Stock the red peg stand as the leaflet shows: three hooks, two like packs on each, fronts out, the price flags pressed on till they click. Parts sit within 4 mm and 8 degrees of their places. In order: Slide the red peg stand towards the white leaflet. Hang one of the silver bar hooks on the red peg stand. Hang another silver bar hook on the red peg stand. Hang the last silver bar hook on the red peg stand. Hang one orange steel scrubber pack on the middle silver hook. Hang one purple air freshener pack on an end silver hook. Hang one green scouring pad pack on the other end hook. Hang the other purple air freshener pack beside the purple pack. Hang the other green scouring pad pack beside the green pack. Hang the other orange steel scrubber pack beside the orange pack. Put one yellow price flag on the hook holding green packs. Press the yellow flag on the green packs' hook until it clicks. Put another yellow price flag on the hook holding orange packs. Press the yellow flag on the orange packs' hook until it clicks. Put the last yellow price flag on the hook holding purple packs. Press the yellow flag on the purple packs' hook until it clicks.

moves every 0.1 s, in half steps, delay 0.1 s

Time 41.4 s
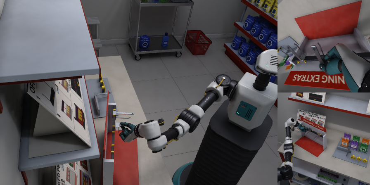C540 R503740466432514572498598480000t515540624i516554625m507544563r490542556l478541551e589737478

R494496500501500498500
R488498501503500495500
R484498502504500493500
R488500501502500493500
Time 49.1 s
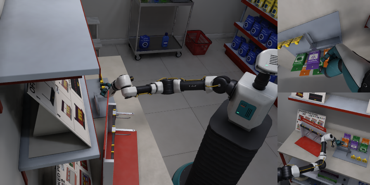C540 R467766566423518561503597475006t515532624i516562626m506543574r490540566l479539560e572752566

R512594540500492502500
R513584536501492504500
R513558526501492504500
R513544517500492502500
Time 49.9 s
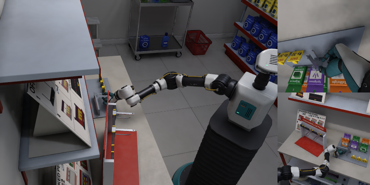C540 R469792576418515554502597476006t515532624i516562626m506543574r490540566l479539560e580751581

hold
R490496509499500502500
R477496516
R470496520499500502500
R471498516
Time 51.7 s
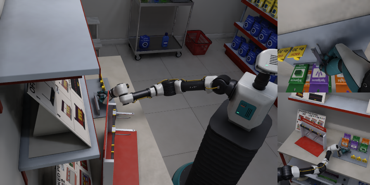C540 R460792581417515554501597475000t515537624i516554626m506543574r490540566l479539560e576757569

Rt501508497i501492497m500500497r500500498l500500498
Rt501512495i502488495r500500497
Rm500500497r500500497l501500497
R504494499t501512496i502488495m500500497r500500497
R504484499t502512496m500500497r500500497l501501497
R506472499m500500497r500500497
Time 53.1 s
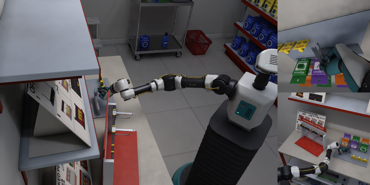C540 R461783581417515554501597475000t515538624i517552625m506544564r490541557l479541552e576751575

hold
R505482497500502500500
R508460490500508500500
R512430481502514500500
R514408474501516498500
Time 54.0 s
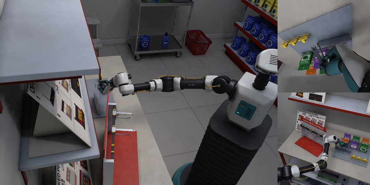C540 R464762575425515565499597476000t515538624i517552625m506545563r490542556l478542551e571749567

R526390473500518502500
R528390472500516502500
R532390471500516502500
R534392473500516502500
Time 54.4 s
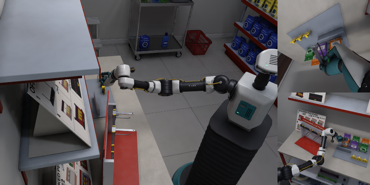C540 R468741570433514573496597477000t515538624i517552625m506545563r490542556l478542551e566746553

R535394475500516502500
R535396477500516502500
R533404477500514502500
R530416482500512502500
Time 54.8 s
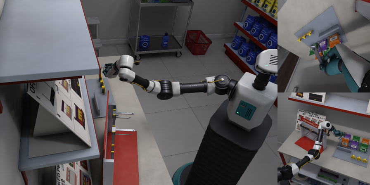C540 R474723565440514579493597477000t515539624i517552625m506545563r490542556l478542551e562737537

R523434486502510500500
R518452491502508500500
R513470495
R508486500500502502500
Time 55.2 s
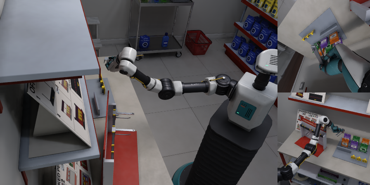C540 R479707562446514583491597478000t515539624i517552625m506545563r490542556l478542551e561727528

R504494501
hold
hold
R506496499
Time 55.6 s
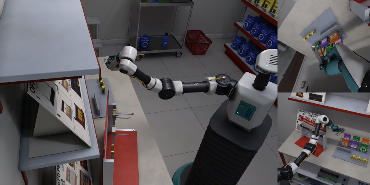C540 R479706562447513584490597478000t515539624i517552625m506545563r490542556l478542551e561726527

hold
B500501503
B502504514
B503508529
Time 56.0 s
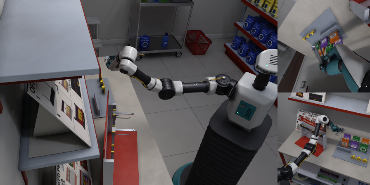C540 R480706561447513584490597478000t515539624i517552625m506545563r490542556l478542551e561726527

B504512543
B506515556
B507518566
B507520573
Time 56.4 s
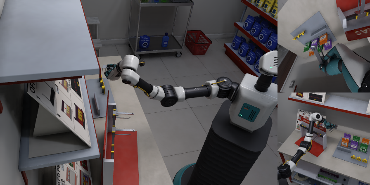C540 R478706534438513577493597477000t515538624i517552625m506545563r490542556l478542551e564726509

B507521576
B507521575
B507520573
B506518564
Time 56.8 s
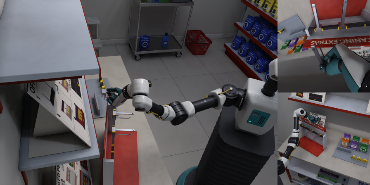C540 R484706482423513562498597477000t515539624i517552625m506545563r490542556l478542551e573726476

B506515556
B504512542
B503507527
B501503512
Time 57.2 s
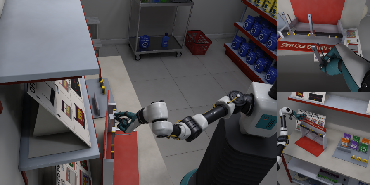C540 R495706447414513550501597477000t515539624i517552625m506545563r490542556l478542551e584726453

hold
hold
hold
hold
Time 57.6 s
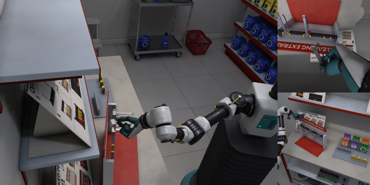C540 R498706440413513547502597476000t515539624i517552625m506545563r490542556l478542551e586726451

hold
hold
hold
hold
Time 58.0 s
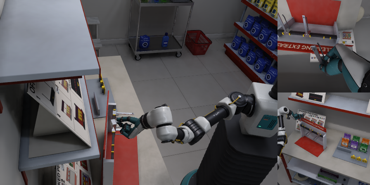C540 R498706440413513547502597477000t515539624i517552625m506545563r490542556l478542551e586726450

R506520499500506500500
R511546493501514498500
R515574486503522495500
R517586485501528496500
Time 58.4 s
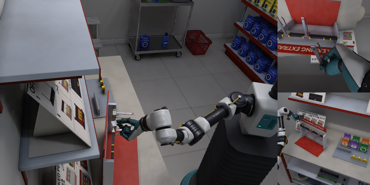C540 R499711439415514550502597477000t515539624i517552625m506545563r490542556l478542551e586728450

R519594485501528496500
R520592489501526496500
R516578492501522496500
R514562497499518496500
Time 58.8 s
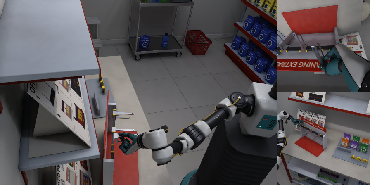C540 R502729437426515565501598478000t515539624i517552625m506545563r490542556l478542551e589734449

R508544498500514498500
R506530499t501511497i503487495r500501499
R504514501500504500500
hold
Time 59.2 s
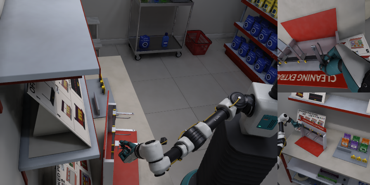C540 R503740436433516573500598478000t515539624i517552625m506545563r490542556l478542551e590735448

hold
hold
R499494502495500503500
R494494501491498506500
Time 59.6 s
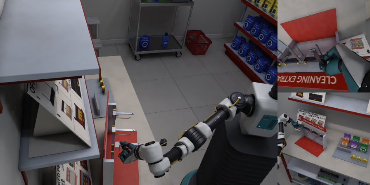C540 R504741436434516573500598478000t515539624i520552626m506545563r490543556l478542551e590736448

R490496502488496509500
R490496502488496509500
R493496504490498509500
R495496503491498506500
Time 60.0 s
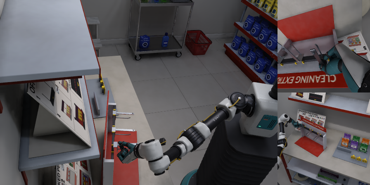C540 R501741435431518571495596471000t515539624i520552626m506545563r490543556l478542551e589738450

R494502501t502511496i499486494
R494506501
R499512502
R500516502t503511496i503487495
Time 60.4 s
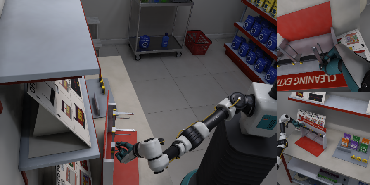C540 R499742435430519569493594468000t515538624i516552625m506545563r490543556l478542551e588739451

R503520503501500498500
R505520503
R505518503
R505514503
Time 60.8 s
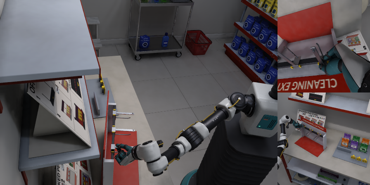C540 R499746435431519570494595468000t516539624i519552626m506545563r490543556l478542551e588741452

R505508503
hold
R505498503500500498500
hold
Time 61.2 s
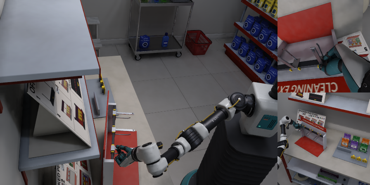C540 R499748435431519570494595468000t516538624i519551625m506545563r490543556l478542551e588742452

hold
R502496501511500493500
R502494501517500487500
R504494501516500490500
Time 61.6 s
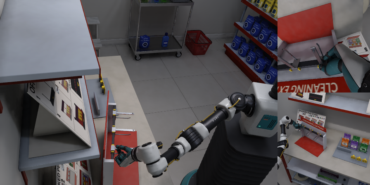C540 R499749435431519570496595470000t516538624i519551625m506545563r490543556l478542551e589741451

R505496503507500496500
R505500503
R505502503
hold
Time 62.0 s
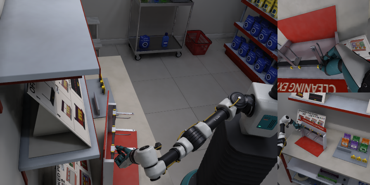C540 R499749435432517571501597477000t517538624i519551625m506545563r490543556l478542551e590735448

hold
hold
hold
Rt503513496
R505496505
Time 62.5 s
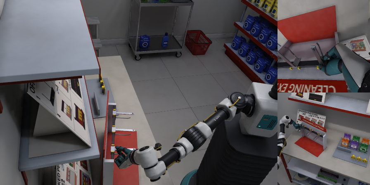C540 R499750435432517571501597477000t517538624i519551625m506545563r490543556l478542551e590735448

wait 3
Rt501506498i499493497
Rt500499500i500499500
Rt500498500i500502500
Rt501496500i501504500
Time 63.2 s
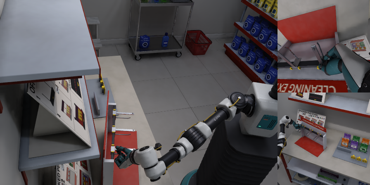C540 R499750435432517571501597477000t517538624i518553626m506545563r490543556l478542551e590736448

Rt500493500i500508499m500499503r500499502l500499501
Rt499495500i498508499m500500506r500497503l501497503
Rt498498500i497505500m500499507r500498506l500498505
Rm500500506r500499504l500499503
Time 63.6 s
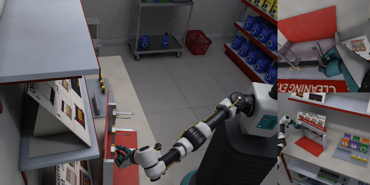C540 R499750435432517571501597477005t517531624i519560625m506544566r490541557l478540552e590736448

Rm500500502r500500503l500500502
Ri499500500m500500502r500500502l501500502
R510496499m500500502r500500502
R520494491r500500502l501500502
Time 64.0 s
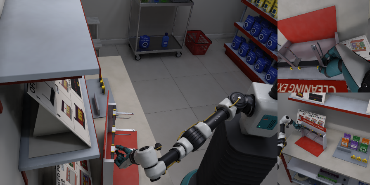C540 R499750435432517571501597477006t516532624i516562625m506543572r490540563l479539557e590736448

R534492479m500500502r500500502l500500502
R545490468r500500502
R551490466r500500502l500500502
R552490468
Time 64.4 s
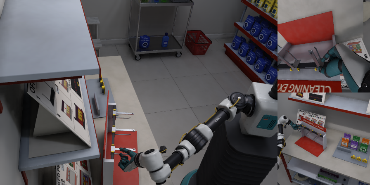C540 R505749430432517571501597477006t515532624i516562625m507543574r490540565l478539559e592738446

R544490477
R535490483
R523492492
hold
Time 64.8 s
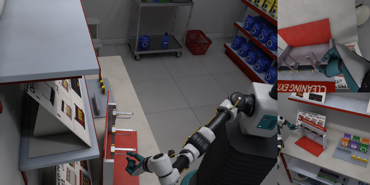C540 R513747425432517571501597477006t515532624i516562625m507543574r490540566l479539560e595741444

hold
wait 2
R502496501
hold
R502496501
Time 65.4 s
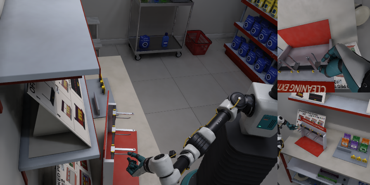C540 R513747425432517571501597477006t515532624i516562625m507543574r490540566l479539560e596741443

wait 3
Rt499499501i500502501m500500501
Rt499490502i500513502m499501510
Rt499475502i502527502m498509531
Rt500464499i505533499m498542546
